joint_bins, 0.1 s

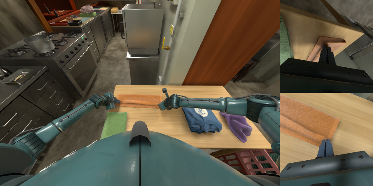R joints 63 40 -103 94 30 -46 -129, 513 -166 835, 51 12 -85, 49 -86 18, 2. L joints 26 37 -48 86 44 -42 -49, 539 172 835, 53 -36 -77, 85 23 48, 3. Torso joints 502. Base. Head 0 49. Camera 108 0 1427, 66 0 -75, 0 -100 0

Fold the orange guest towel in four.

126 130 130 131 117 127 134 0 125 127 131 132 117 130 135 3 128 128 128 128 128 128
